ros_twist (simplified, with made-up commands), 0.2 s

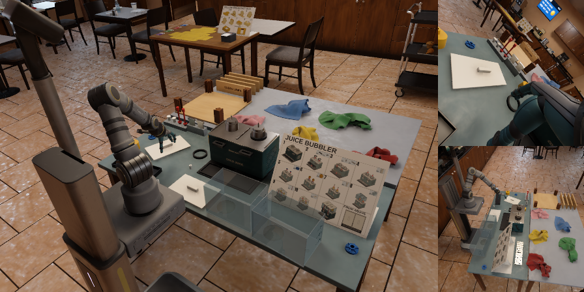R 416 242 143, 0 0 -100, 98 20 0, 81, tips 12 -10 103, 18 89 104, 3 90 105. Base. Camera -440 -810 1005, 64 54 -55, 61 -79 -7

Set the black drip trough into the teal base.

twist: {linear: {x: -0.002, y: 0.002, z: 0.000}, angular: {x: 0.00, y: 0.00, z: 0.00}}
gripper: {position: 0.081}
thumb: {thumb_x: 0.000, thumb_y: 0.000, thumb_z: 0.000}
index: {index_x: 0.000, index_y: 0.000, index_z: 0.000}
middle: {middle_x: 0.000, middle_y: 0.000, middle_z: 0.000}
cmd_vel: {linear: {x: -0.089, y: 0.221}, angular: {z: 0.00}}
